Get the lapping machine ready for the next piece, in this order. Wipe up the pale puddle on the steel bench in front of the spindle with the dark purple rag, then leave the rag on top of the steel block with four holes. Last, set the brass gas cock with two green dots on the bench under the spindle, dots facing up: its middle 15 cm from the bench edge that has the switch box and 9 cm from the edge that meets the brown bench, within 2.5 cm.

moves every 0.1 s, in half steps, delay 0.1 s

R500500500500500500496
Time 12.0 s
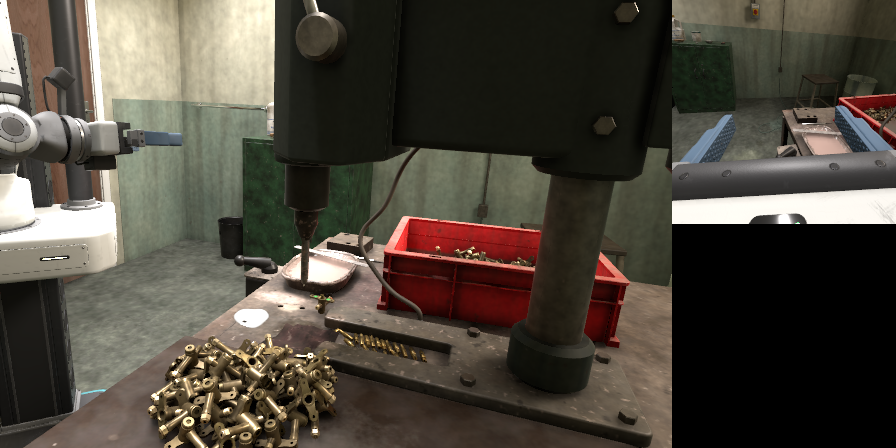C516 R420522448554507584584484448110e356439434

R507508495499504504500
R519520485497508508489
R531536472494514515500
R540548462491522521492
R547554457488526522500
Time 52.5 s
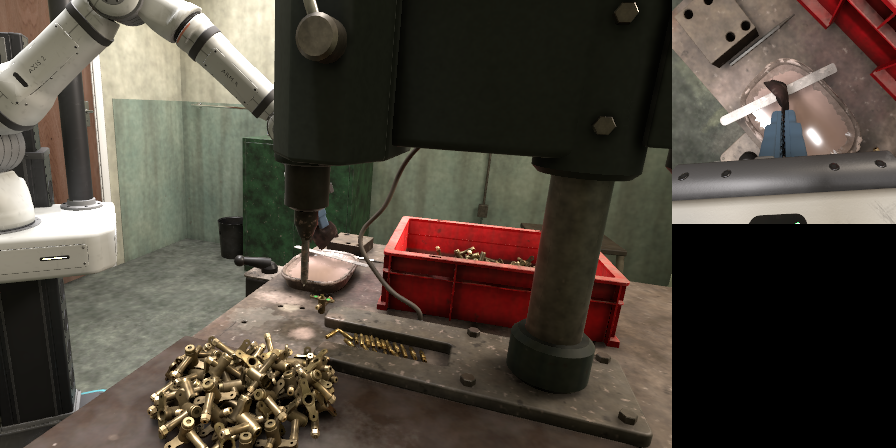C516 R494568495531592523560500420002e400460473

R540500595502482498500
R540502595500484498500
R538508591500486498500
R537516587502488500500
R533530574502490500500
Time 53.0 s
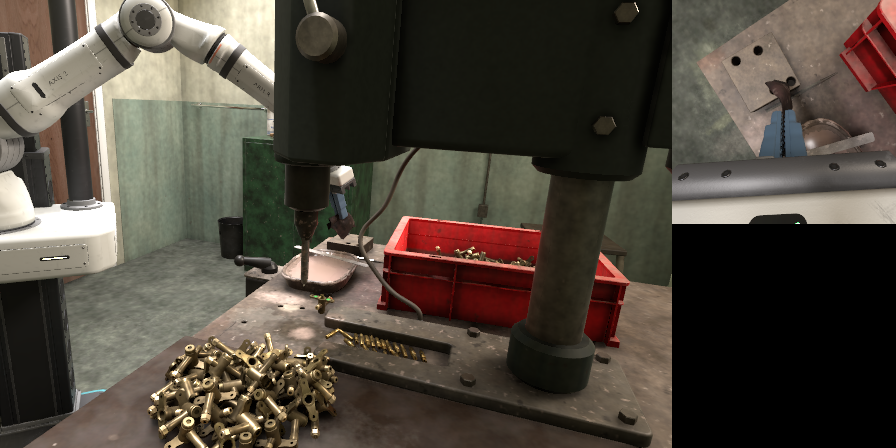C516 R505570519527592528571500430002e408472484

R527542561500492498500
R521548550
R516550539502498498500
R512546528
R509536520
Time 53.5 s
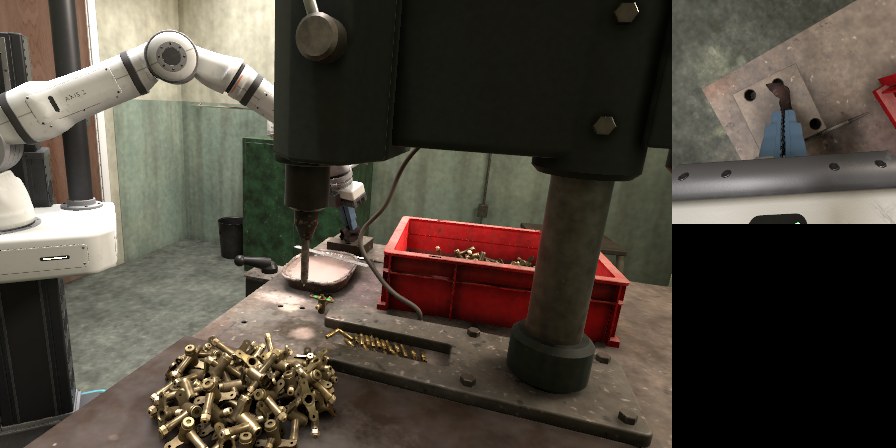C516 R510582532527592530574500433002e415486491

R504520511500500500500
hold
R500500498
hold
hold
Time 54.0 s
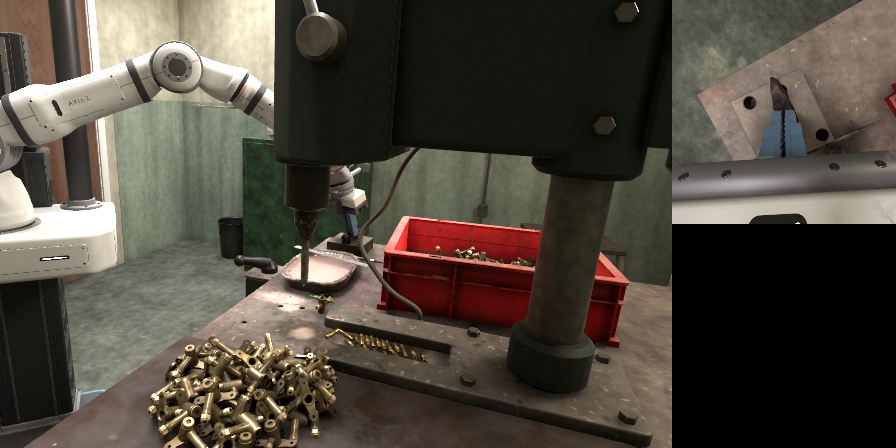C516 R511584533527592530574500433002e415488492

hold
R500500500500500500533
hold
hold
hold
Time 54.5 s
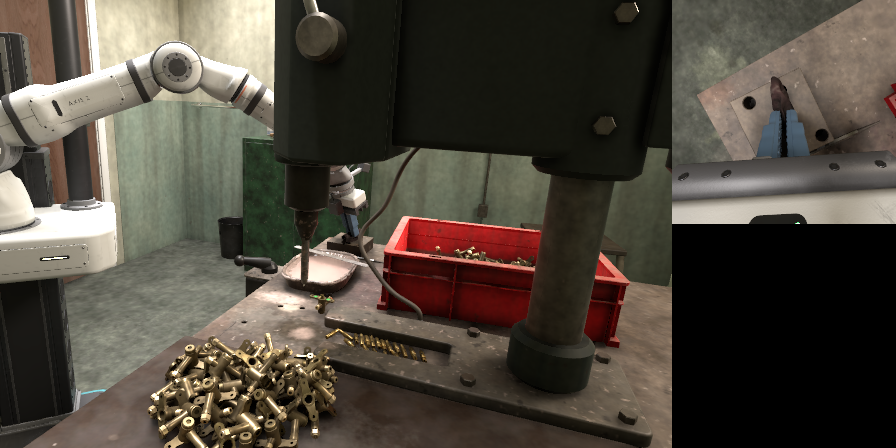C516 R511584533527592530574500433015e416489492

hold
hold
hold
hold
R499488496
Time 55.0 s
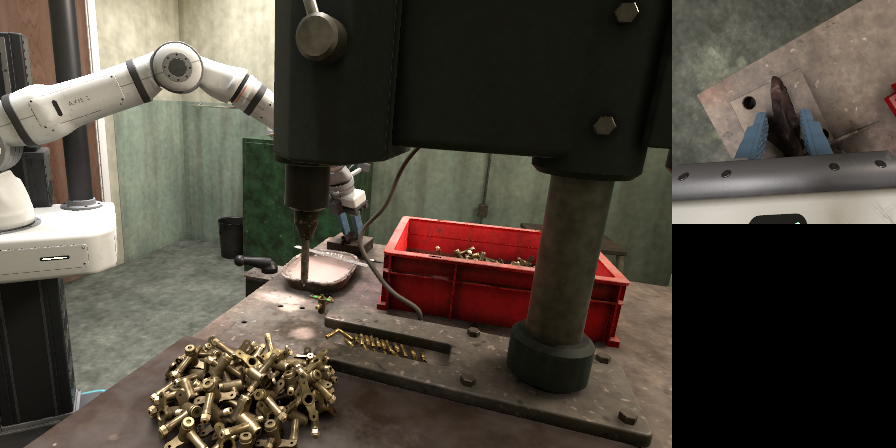C516 R511585533527592530574500433035e416489492

R496464489
R492448474502506498500
R486446457506514499503
R481460442509522497500
R478476434511530496500
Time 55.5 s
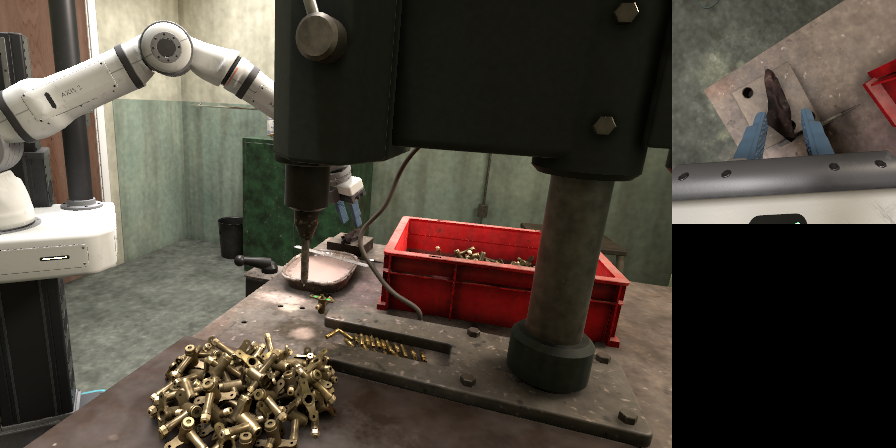C516 R508574525531590530567502426038e410477486

R477488430511534496495
R479494428511536496500
R479494428509536493492
R479494428507536493500
R479496428505536493500
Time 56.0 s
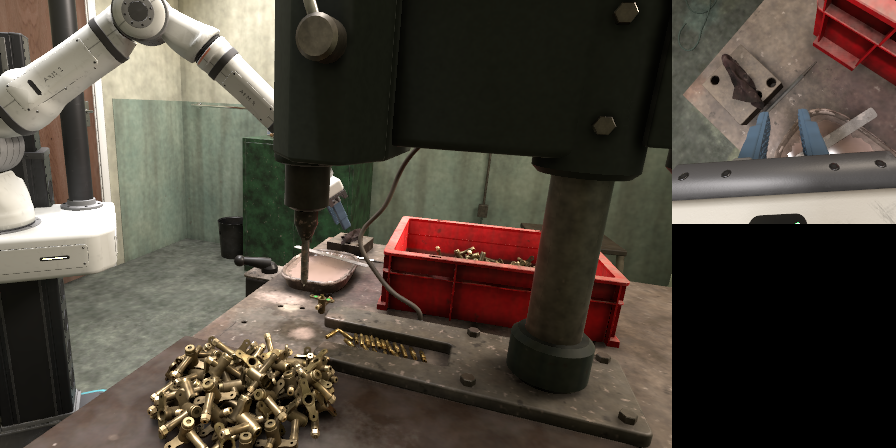C516 R502571506545585526540507409030e403464478

R479498428503536492500
R477500428501536492500
R477500428501536492500
R477502426500536490497
R477504426500536490497
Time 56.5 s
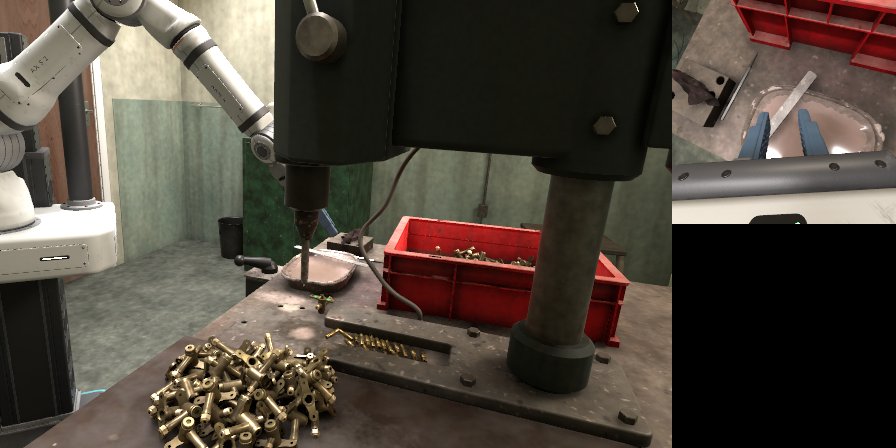C516 R497571486558581510508507401030e397458473

R477504426497536491500
R475506423495536491500
R474506423493536493500
R473508425493536493500
R473510425493536493500
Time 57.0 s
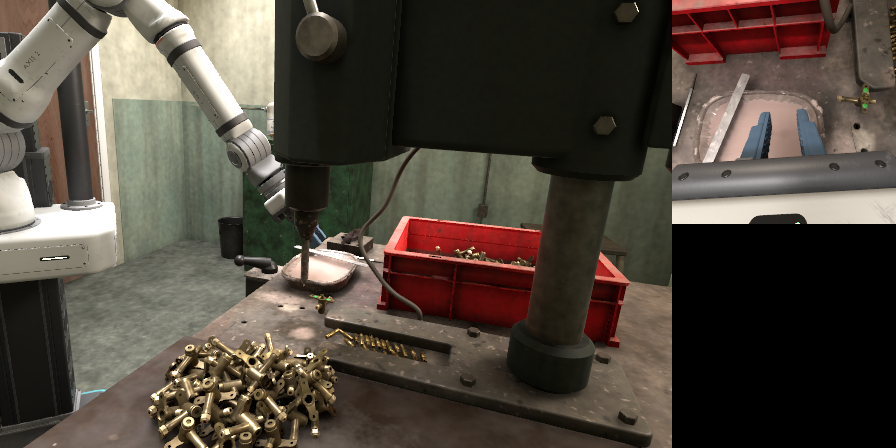C516 R490572466564576487476504403027e395455470

R475510423491536493500
R479520426493528495500
R489538429494514497500
R497546439
R501540456
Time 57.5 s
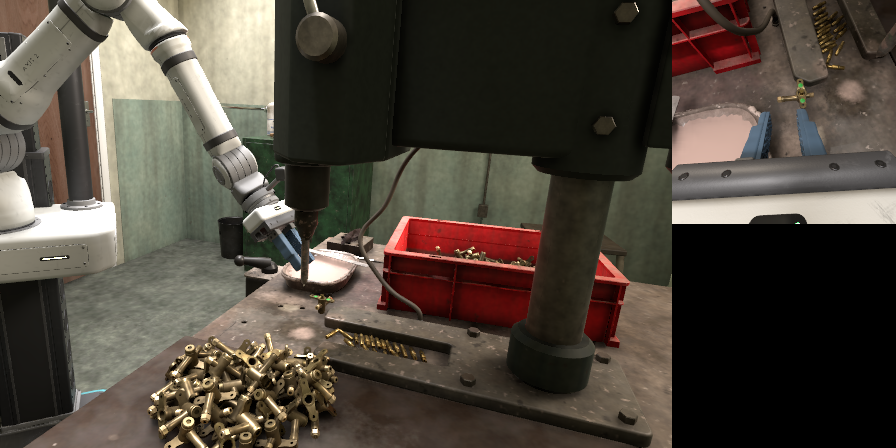C516 R486580447563572471457500410027e399459465

R502524474
R502510488
R500502498
hold
hold
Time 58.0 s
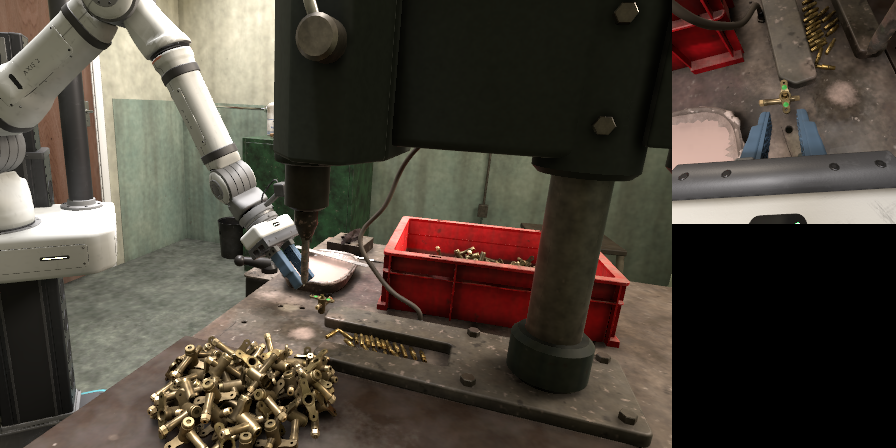C516 R487583444563572471457500409027e401461463

R505510495500498500500
R512522490
R516526488500498500500
R516522490500498500500
R513518492
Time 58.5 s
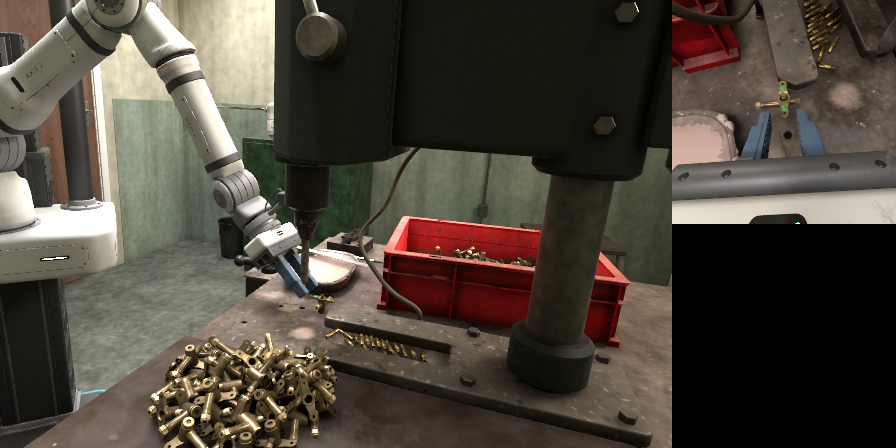C516 R489588442563572472459500409027e404465461

R513514494
R509508495
hold
hold
R500498502500500500473
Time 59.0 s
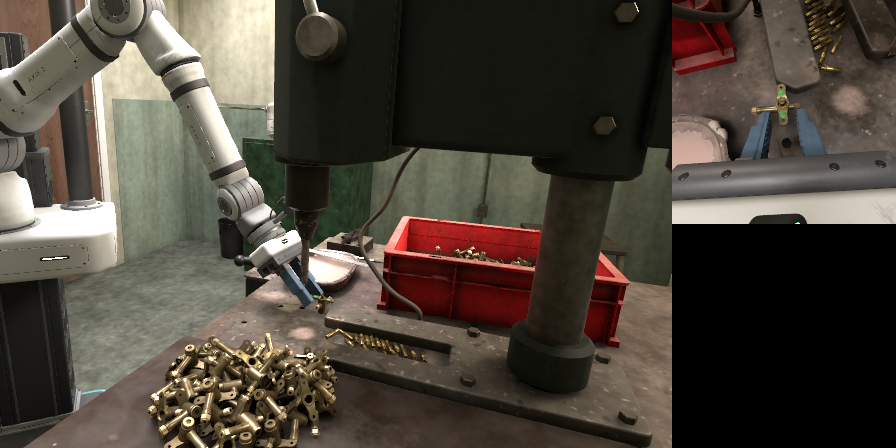C516 R491590440563572472459500409027e406468460

hold
hold
R500500500
hold
hold
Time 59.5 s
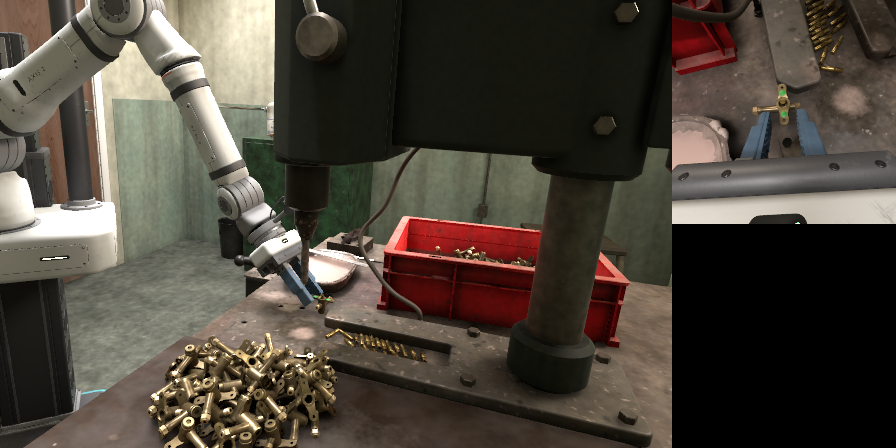C516 R491590441563572472459500409027e406468460

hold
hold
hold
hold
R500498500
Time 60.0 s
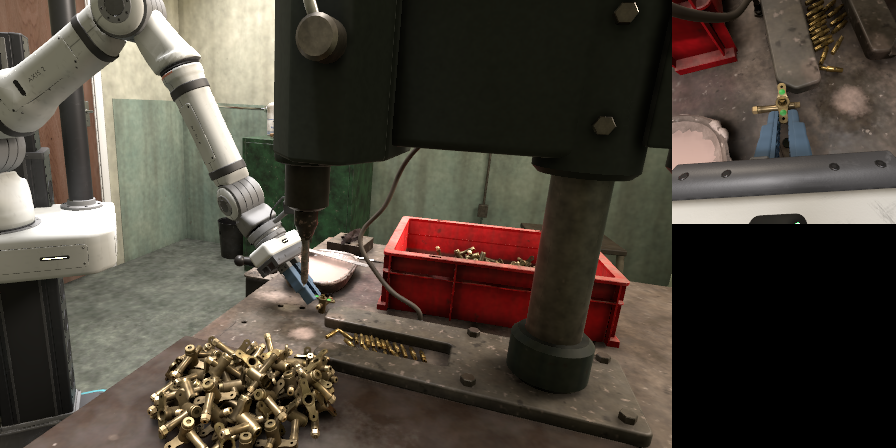C516 R491590441563572472459500409009e406468460

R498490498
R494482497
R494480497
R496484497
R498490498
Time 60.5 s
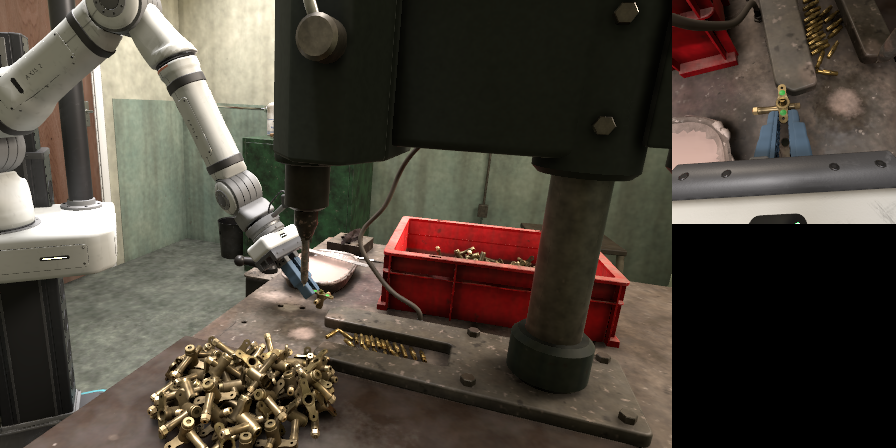C516 R490586440563572472459500409010e404465460

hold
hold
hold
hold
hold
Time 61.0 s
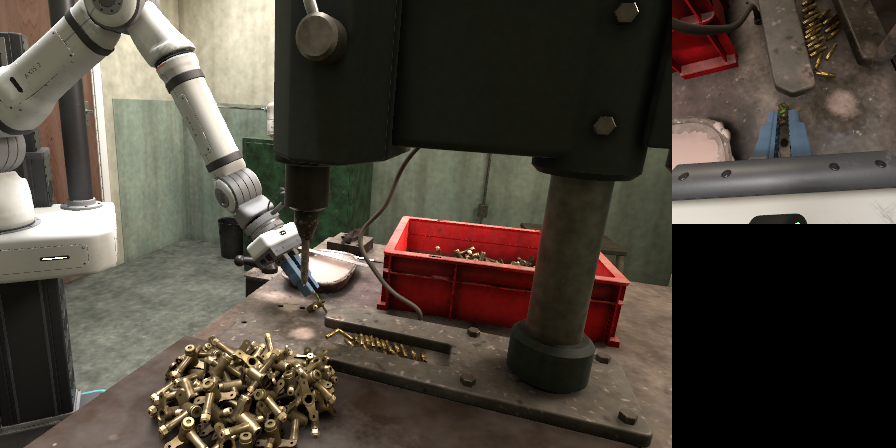C516 R490586440563572472459500409010e404465460

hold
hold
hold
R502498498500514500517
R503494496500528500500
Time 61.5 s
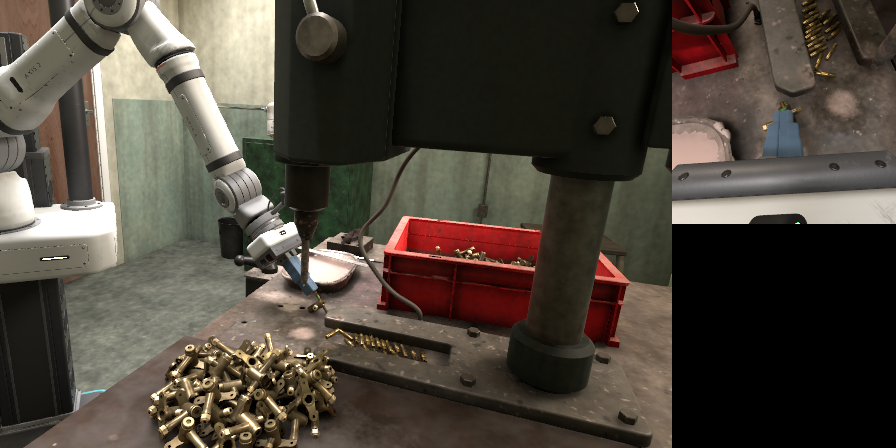C516 R490586440562572469456500410000e404465461

R503494496500534500500
R501494494500536500500
R501494494500538500500
R501494496500540500500
R501496496500538500500
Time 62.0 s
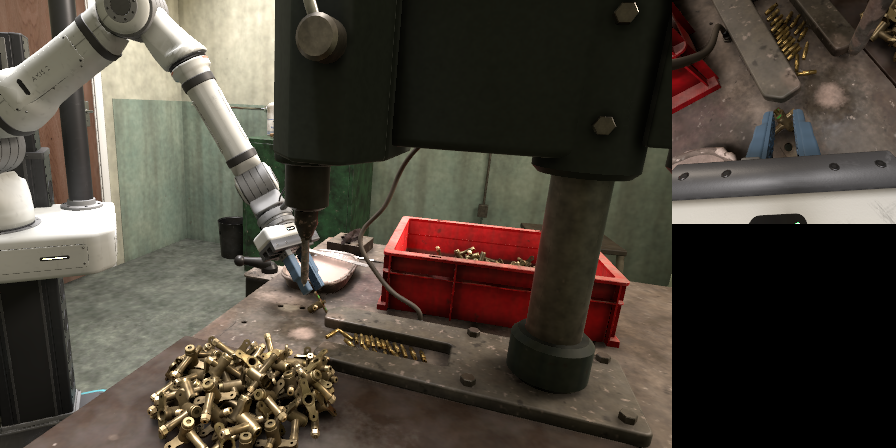C516 R491584438549572450429500430020e406467466

R501496496500538500500
R501494496500538500500
R500494498500538500500
R501494496500538500500
R498494498500538500503
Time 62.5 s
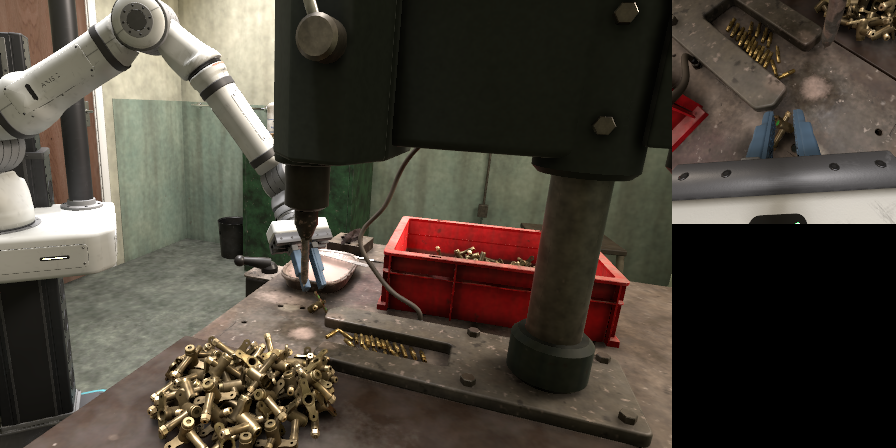C516 R491583437529572437409500459020e410473470

R498494498500538500500
R498494498500538500500
R500498498500538500500
R500502500500536500500
R500512500500524500500
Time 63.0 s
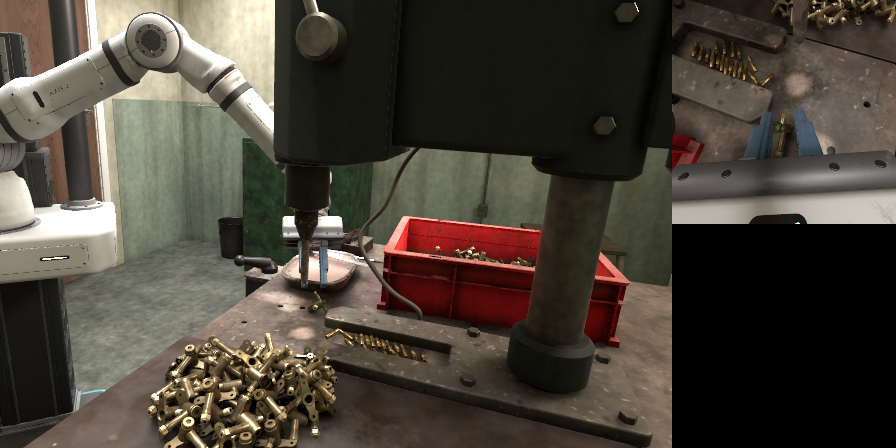C516 R491582437505572431400500492023e415481472

R498520500500510500500
R488514502
R477504505
R473498506
R477500506
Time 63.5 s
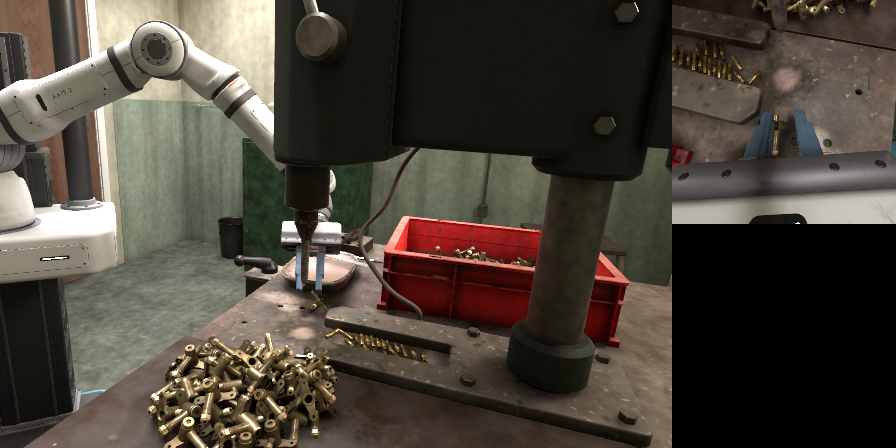C516 R487584438502572431400500497023e415481473

R481502505
R481502505
R483502503
R485502504
R490502502
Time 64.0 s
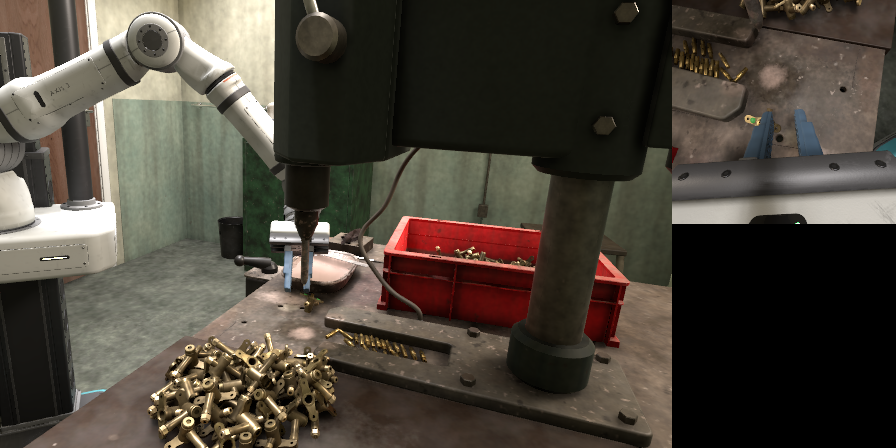C516 R482585439502572431400500497023e414479473

R491502503
R496502501
R498500500500500500503
R498494500
R500486500500500500512
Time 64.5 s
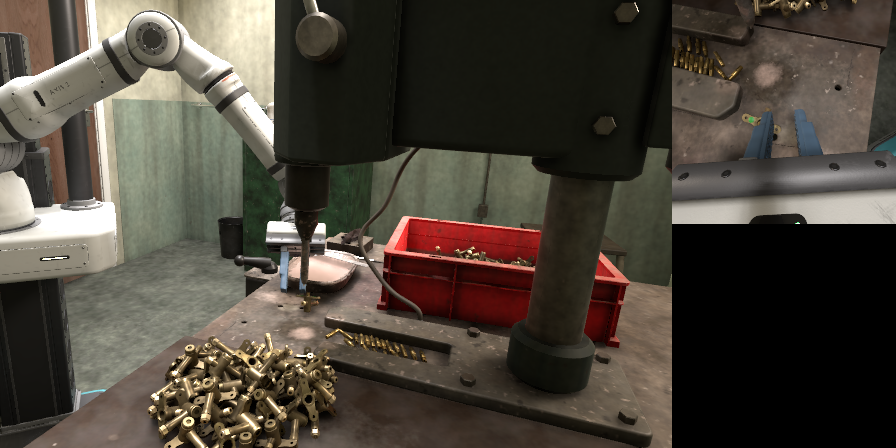C516 R481585439502572431400500497026e413478474

R503480505496500497500
R509482507493500495517
R520492517487500490500
R529504525484500485517
R529508525482498487500
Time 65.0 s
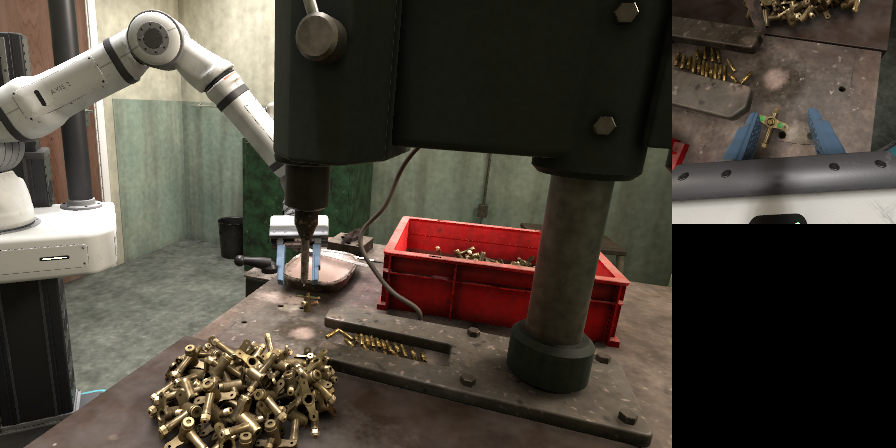C516 R485582443507566425400507496060e414480477

R522506518485498490500
R511502510493500493500
hold
hold
R500506498501504504465
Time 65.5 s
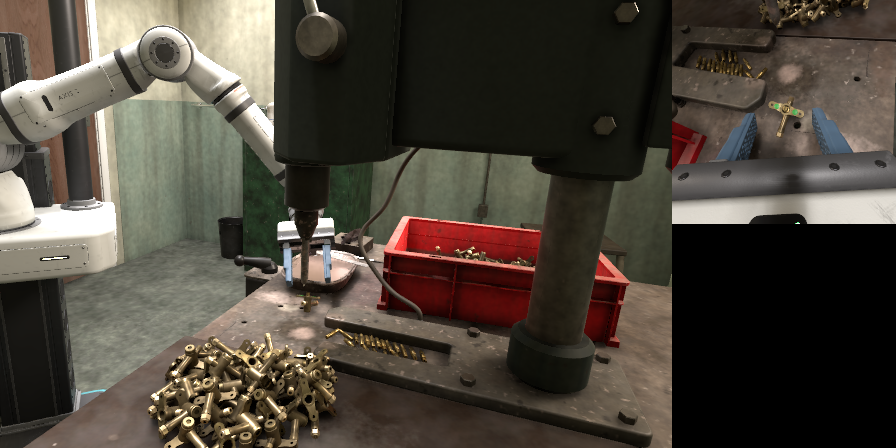C516 R488583445511560421401512495061e415483480

R502510498503508509500
R503512496502510510500
R500512498502512510500
R500512498502512510500
R502512498502510510500
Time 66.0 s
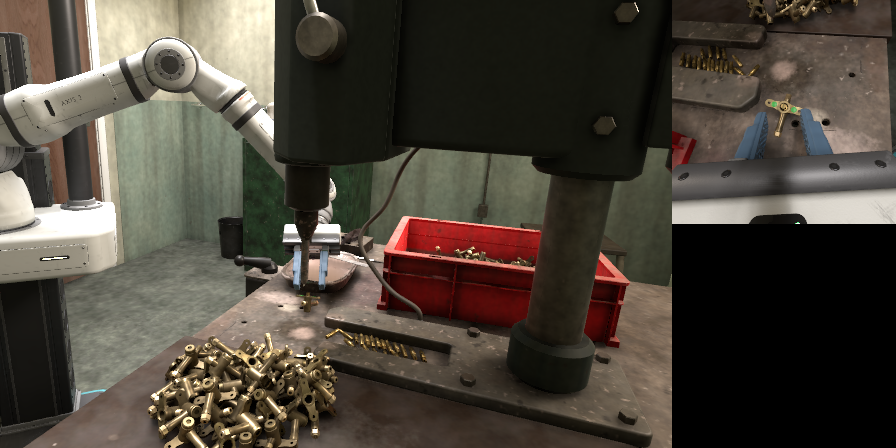C516 R488586445498562422400503505027e419490479

R501510492
R498506486
R499502484
R500500484
R500500488
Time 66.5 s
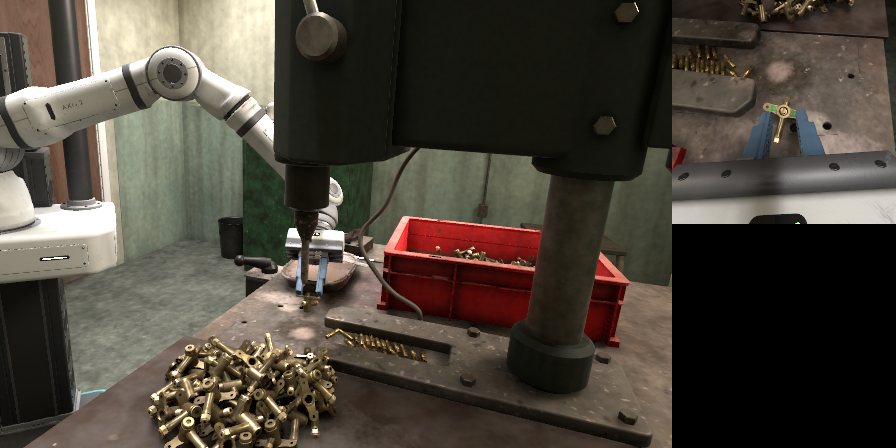C516 R488588442495563422400500507026e420492477

R498498490
R498498490
R499500492
R500500498
R501500504500500500535
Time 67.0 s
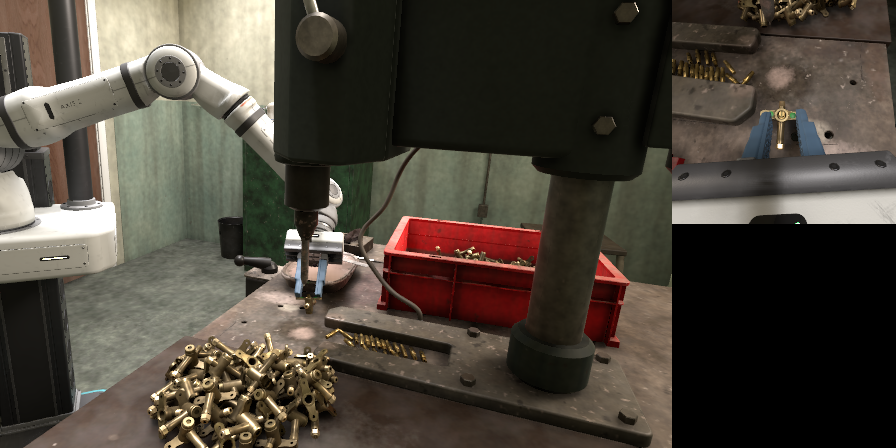C516 R488588439495563422400500507026e420492476

R499494506
R500490502
R500492500
hold
hold
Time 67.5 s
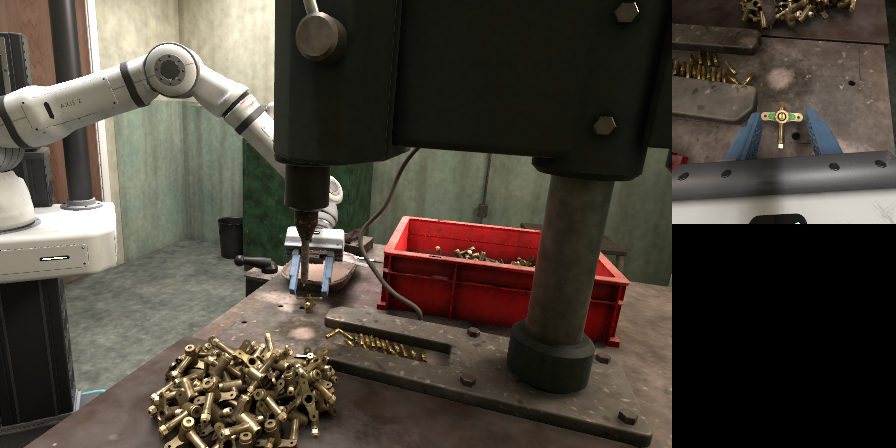C516 R488586440495563422400500507057e419491477

hold
hold
hold
R503506494498502490500
R504510486497502481500
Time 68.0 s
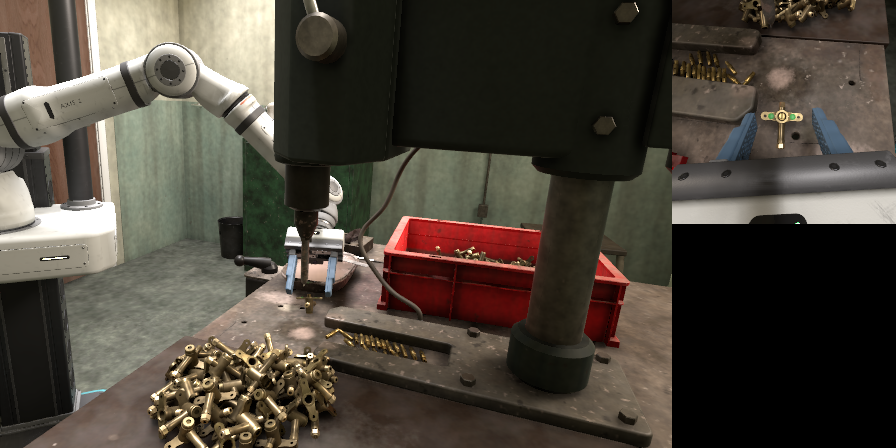C516 R488587440496562422400503507061e419491477

R503514482498500486500
R502510484499500494500
R502508490
hold
hold
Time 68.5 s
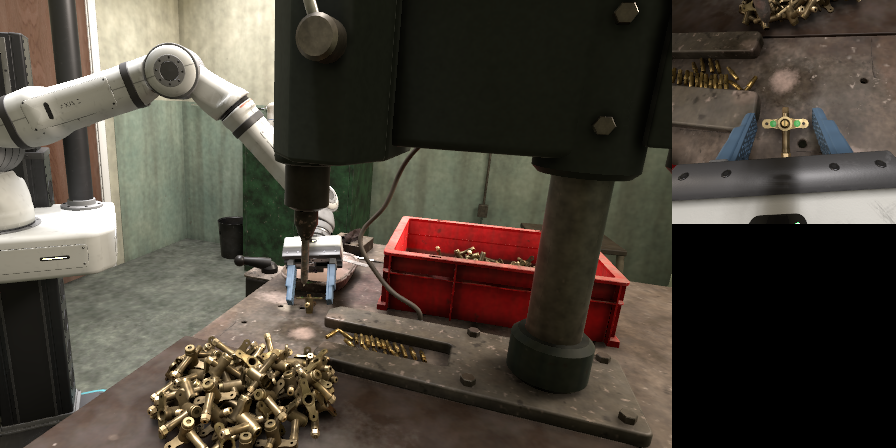C516 R489589436500562421401510508061e420491475

R500498500500500500474
hold
hold
hold
hold
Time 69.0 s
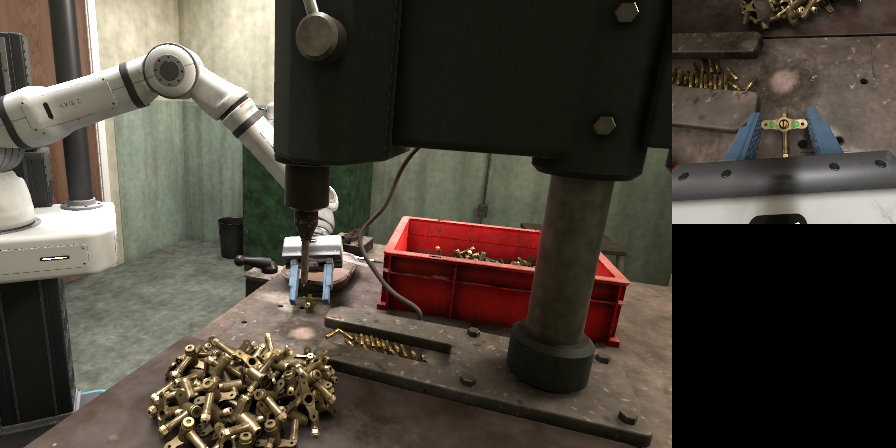C516 R489589436500562421401510508048e420491475

hold
R498498500
R490488500
R484478500
R488482498
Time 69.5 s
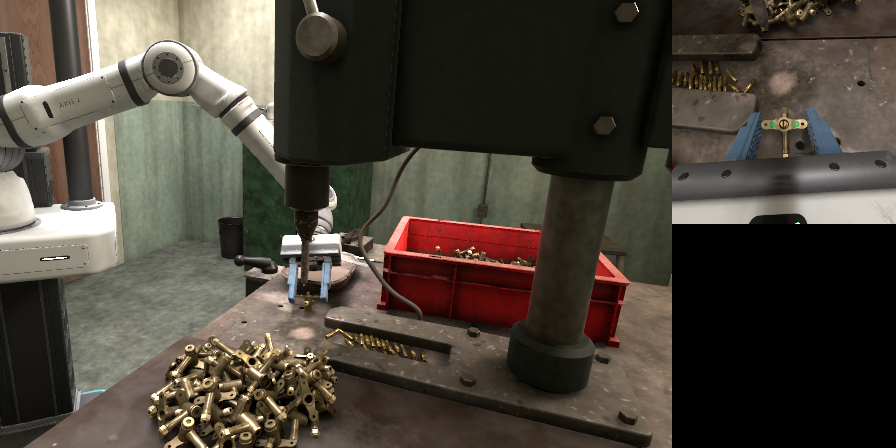C516 R487587436500562421401510508048e419488475

R496494499
hold
hold
R489500492510498502500
R478502482520496501500
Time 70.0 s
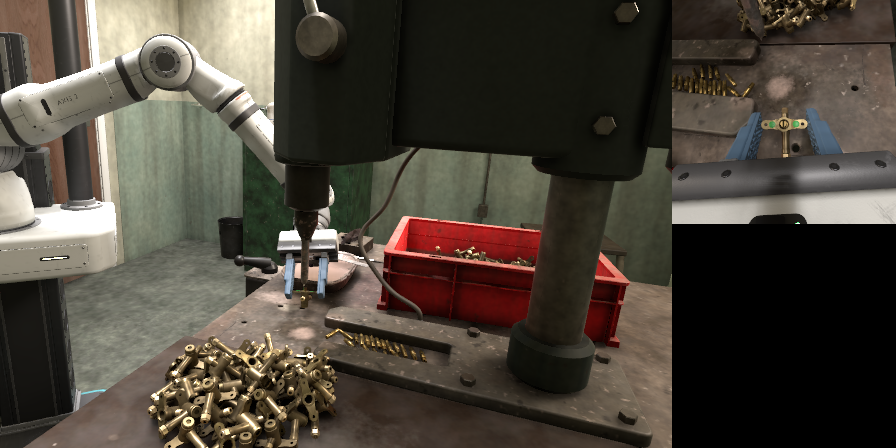C516 R486587436500563423401509508048e418486474

R471502475526496500500
R469504477528496500500
R471506477526496502500
R477510480522496501500
R486512486
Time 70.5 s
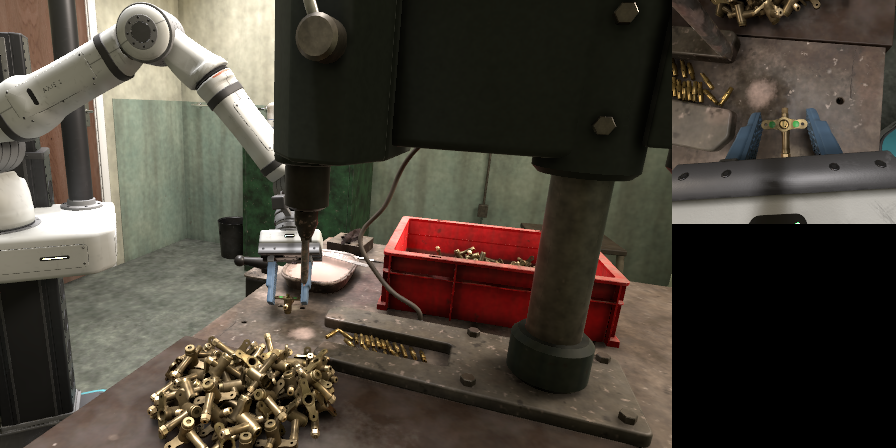C516 R479588430502580439400507505048e412475465

R495512491504500501500
R499508496
hold
hold
R500500500500500500512
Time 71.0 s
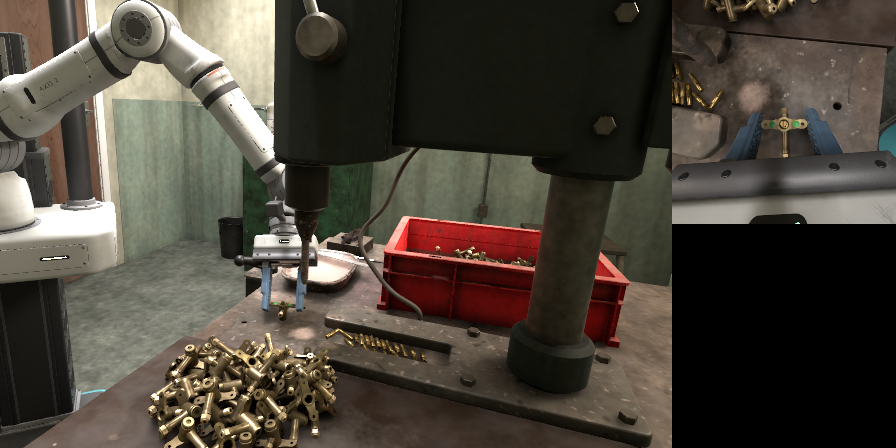C516 R478590429502581441400506506048e412476464

hold
hold
hold
hold
hold
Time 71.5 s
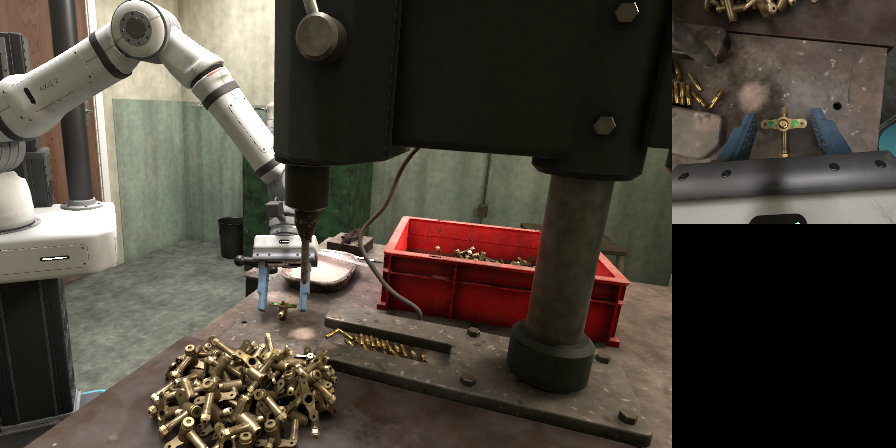C516 R478590428502581441400506506060e412476464

R500500500496500501500
R500500500486500502500
R500500500475500502500
R500498500469500501500
R500498498469500501500
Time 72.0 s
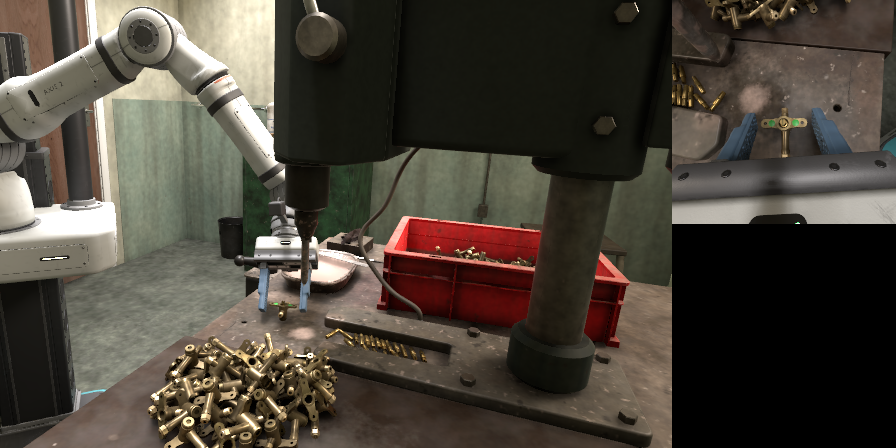C516 R478590428501571429400506505060e415480468

R500498498473500502500
R502498498482500501500
hold
hold
hold
